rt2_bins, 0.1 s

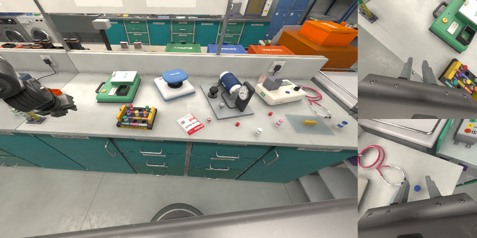R 462 -955 107, 33 -59 -73, -87 -50 0, 42. L 578 446 177, 56 20 -80, 34 -94 0, 26. Base. Camera 128 -8 578, 65 -6 -76, -10 -100 0

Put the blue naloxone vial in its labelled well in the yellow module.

0 128 127 125 128 128 128 158 128 128 128 128 128 128 196 128 128 128
